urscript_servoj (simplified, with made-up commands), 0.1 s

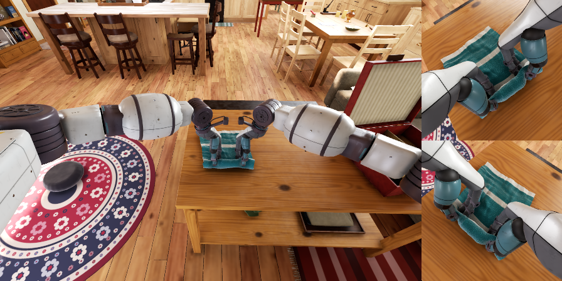R joints 85 41 -77 89 76 -73 39, 698 -140 821, -55 10 -83, 83 21 -52, 11, tips 21 41 154, 30 72 155, 6 73 154. L joints 99 27 -97 86 81 -64 52, 698 -23 822, -54 -9 -83, -83 23 52, 12, tips 22 -41 153, 30 -74 155, 6 -74 155. Torso joints 482. Base. Head 0 45. Camera 195 0 1448, 71 0 -71, 0 -100 0
right: servoj([1.4892, 0.7235, -1.3481, 1.5599, 1.3200, -1.2732, 0.6726])
right: rq_move(230)
right: set_thumb([0.021, 0.041, 0.154])
right: set_index([0.030, 0.072, 0.155])
right: set_middle([0.006, 0.073, 0.154])
left: servoj([1.7238, 0.4737, -1.6949, 1.4944, 1.4202, -1.1126, 0.9013])
left: rq_move(229)
left: set_thumb([0.022, -0.041, 0.153])
left: set_index([0.030, -0.074, 0.155])
left: set_middle([0.006, -0.074, 0.155])
set_torso([0.482])
set_base([0.000, 0.000, 0.0000])
set_head([-0.0017, 0.7853])

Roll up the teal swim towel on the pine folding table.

right: servoj([1.4845, 0.7338, -1.3492, 1.5820, 1.2925, -1.2512, 0.6858])
right: rq_move(237)
right: set_thumb([0.022, 0.042, 0.153])
right: set_index([0.030, 0.071, 0.154])
left: servoj([1.7264, 0.4821, -1.7038, 1.5168, 1.3854, -1.0925, 0.9247])
left: rq_move(233)
left: set_thumb([0.021, -0.042, 0.153])
left: set_index([0.030, -0.074, 0.154])
left: set_middle([0.006, -0.075, 0.155])
